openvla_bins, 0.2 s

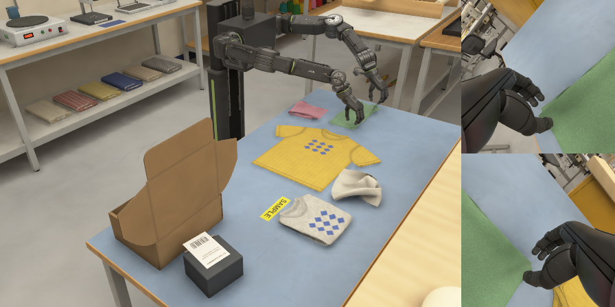R 522 -146 1725, 0 82 57, 87 29 -41, 26, tips 13 19 105, 18 59 105, 4 58 105, -10 59 102, -23 61 92. L 670 -246 1867, 0 81 58, -70 -41 58, 26, tips 13 -20 105, 18 -59 105, 3 -59 105, -11 -59 102, -23 -61 92. Base. Camera 882, -4 -84 -55

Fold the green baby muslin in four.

128 125 125 127 128 127 84 128 128 128 128 128 128 128 128 128 128 128 128 128 128 128 128 124 125 126 128 128 84 128 128 128 128 128 128 128 128 128 128 128 128 128 128 128 128 128 128
